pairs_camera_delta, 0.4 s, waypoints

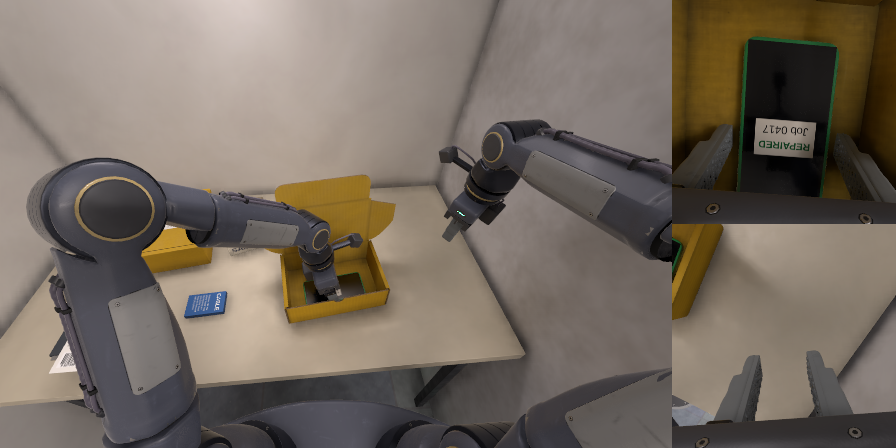R 252 11 584, -4 56 83, 73 -55 41, 36. L -10 158 693, 20 65 73, 21 70 -68, 82. Base. Head 0 46. Camera 629, 0 -69 -72

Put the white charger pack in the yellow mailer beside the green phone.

R: position x=+0 y=+0 z=+0 | L: position x=-12 y=-57 z=-69 rotation rx=+0.0 ry=-1.0 rz=-1.1 grip=+3 | base forward=+0 left=+0 turn_left=+0.0
